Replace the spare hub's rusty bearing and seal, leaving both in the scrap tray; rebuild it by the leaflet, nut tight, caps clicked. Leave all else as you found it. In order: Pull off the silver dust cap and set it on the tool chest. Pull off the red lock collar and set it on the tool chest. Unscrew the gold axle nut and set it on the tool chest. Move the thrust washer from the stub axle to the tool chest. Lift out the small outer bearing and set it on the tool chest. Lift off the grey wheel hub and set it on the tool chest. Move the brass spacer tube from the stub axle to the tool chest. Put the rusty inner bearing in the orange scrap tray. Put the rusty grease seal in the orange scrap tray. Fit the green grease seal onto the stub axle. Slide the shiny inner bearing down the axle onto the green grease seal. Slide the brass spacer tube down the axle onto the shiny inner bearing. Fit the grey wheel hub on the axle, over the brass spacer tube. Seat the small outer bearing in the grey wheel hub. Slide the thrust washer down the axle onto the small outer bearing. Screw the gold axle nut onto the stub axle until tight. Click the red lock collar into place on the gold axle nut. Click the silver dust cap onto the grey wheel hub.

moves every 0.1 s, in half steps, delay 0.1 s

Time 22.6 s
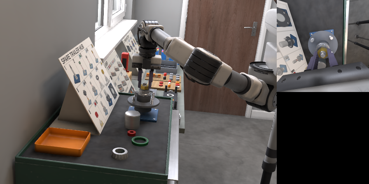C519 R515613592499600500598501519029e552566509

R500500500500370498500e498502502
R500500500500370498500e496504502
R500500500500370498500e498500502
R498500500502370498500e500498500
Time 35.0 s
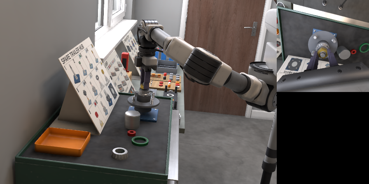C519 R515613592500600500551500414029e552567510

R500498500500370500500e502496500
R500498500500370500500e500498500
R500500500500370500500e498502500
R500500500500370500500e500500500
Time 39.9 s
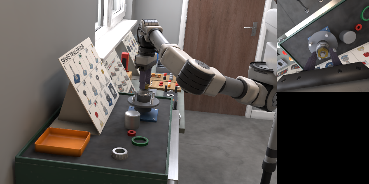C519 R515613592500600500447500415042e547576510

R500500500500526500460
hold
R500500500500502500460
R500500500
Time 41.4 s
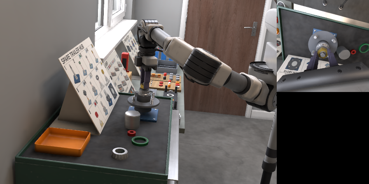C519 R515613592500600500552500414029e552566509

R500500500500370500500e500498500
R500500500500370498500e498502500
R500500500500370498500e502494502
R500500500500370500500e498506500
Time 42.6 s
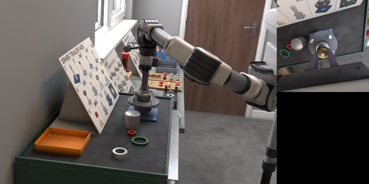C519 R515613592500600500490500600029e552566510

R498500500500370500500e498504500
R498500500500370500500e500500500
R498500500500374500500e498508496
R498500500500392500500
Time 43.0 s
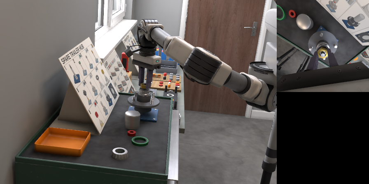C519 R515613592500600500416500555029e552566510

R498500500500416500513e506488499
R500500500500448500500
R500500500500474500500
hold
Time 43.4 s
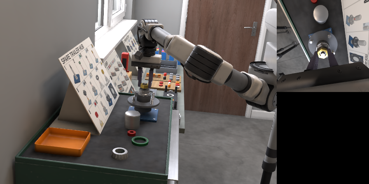C519 R515613592500600500401500516037e553564510

R500500500
hold
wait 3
R500500500500548500500
R500500500500598500500
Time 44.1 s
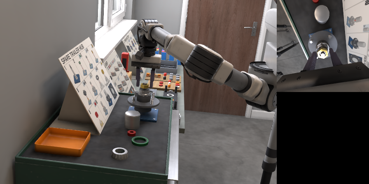C519 R515612592500600500401500516042e553564510

R500500500500628500500
R500500500500630500500
R500500500500630500500
R500500500500630500500e492520501
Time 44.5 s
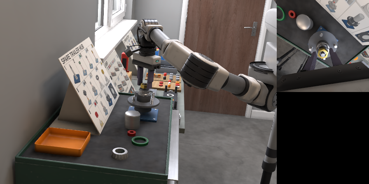C519 R515612592500600500449500586042e549573510

R500500500500630500500e496510500
R500500500500630500500e502496500
R500500500502630500500
R500500500500628500500e502498498
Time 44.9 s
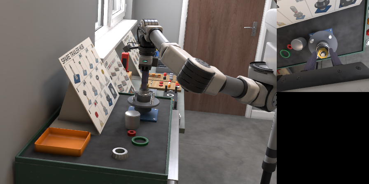C519 R515612592500600500536500593042e548575510

R500500500500630500500e498504500
R500500500500630500500e504488500
R500500500502630500500e498506500
R500500500500628500500e504492498
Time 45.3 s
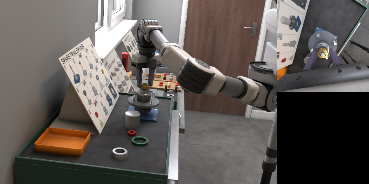C519 R515612592500600500595500531042e548574510

R500500500500630500500e500504498
R500500500500630500500e502496500
R500500500500630500500e498506500
R500500500500630500500e502496500
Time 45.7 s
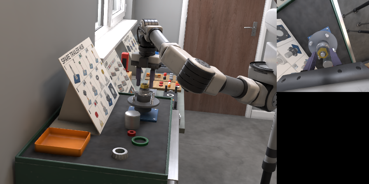C519 R515612592500600500583500445042e548575510

R500500500500630500500e500500500
R500500500500630500500e502494500
R500500500500630500500e500500500
R500500500500626500500e496508500
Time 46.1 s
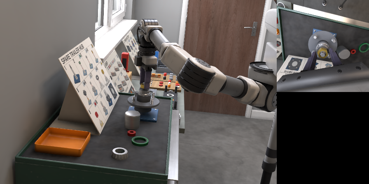C519 R515612592500600500508500400042e548574510

R500500500500608500500e500500500
R500500500500586500460e502496500
R500500500500554500460
R500500500500526500460
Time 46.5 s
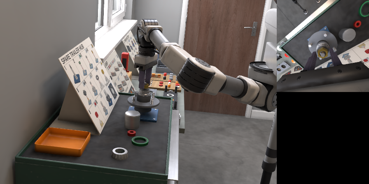C519 R515612592500600500442500418039e548575510

R500500500500508500468
hold
hold
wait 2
R500500500500450500500
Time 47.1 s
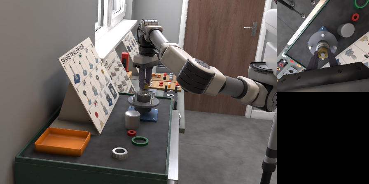C519 R515612592500600500437500422029e548575510

R500500500500400500500
R500500500500372500500e522452498
R500500500500370500500
R500500500500370500500e510476501
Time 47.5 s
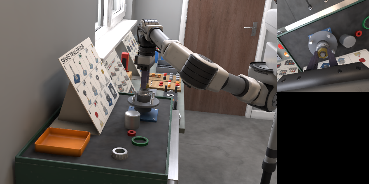C519 R515612592500600500497500400029e552567510

R500500500500370500500e506488499
R500500500500370500500e498502500
R500500500500370500500e500498502
R500500500500370500500e498504500
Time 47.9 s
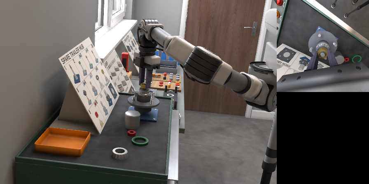C519 R515612592500600500577500436029e552566510

R500500500500370500500e498506500
R500500500500370498500e498502500
R500500500500370498500e500500500
R500500500500370500500e502494500
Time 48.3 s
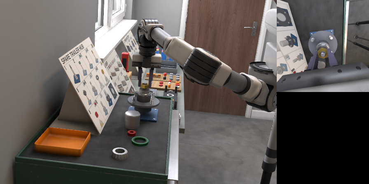C519 R515612592500600500598500520029e552566510

R500500500500370500500e498506500
R500500500500370498500e502494502
R500500500500370498500e500502500
R500500500500370500500e502496500
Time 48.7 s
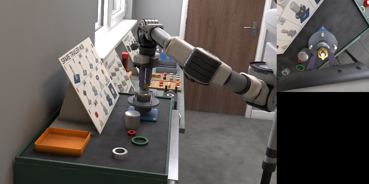C519 R515612592500600500545500589029e552566510

R500500500500370500500e496506500
R500500500500370500500e502494500
R500500500500370500500e500500500
R500500500500370500500e500500500
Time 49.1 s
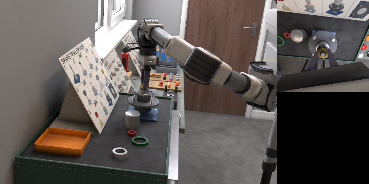C519 R515612592500600500458500591029e552565510

R500500500500372500500e500502500
R500500500500372500500
R500500500500378500500e510480501
R500500500500416500500e500498500
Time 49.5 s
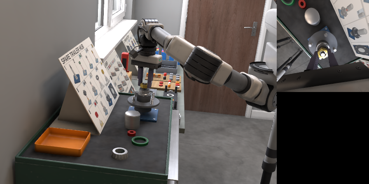C519 R515612592500600500403500525029e553563510

R500500500502462500500
R500498500500490500500e494510501
R500496500500498500500
hold
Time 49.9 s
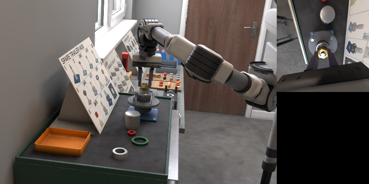C519 R515612592500600500400500498029e552565510

hold
hold
R500478500
R498458496
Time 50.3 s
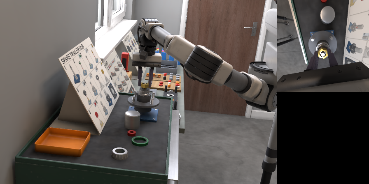C519 R515611592500600500400500498029e553564510

R488450479500508500500
R475462456500516500500
R461482432500526500500
R453502419500534500500
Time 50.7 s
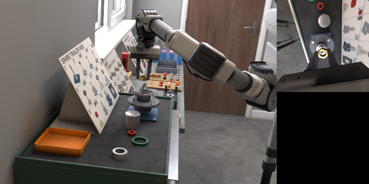C519 R512603586500600500400500505029e554563509

R453520419500538500500
R458530424500540500500
R463540434500540500500
R465546439498540500500e503550472
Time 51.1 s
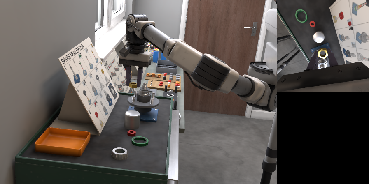C519 R502608569500600501406500535029e557571500

R468554445498538500500e501548476
R473560453500538500500e510530477
R478570460500538502500e516514478
R480578464500540502500
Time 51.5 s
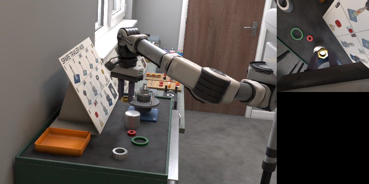C519 R496620559500600500419500558029e558578495

R483588472500538502500
R488594477500536500500
R493584489500528500500
R498564496500518500516
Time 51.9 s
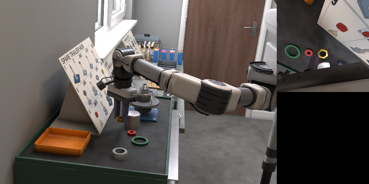C519 R493638554500600500435500576029e559587492

R500536500
R500516498
R500504500
R500502500500500500500
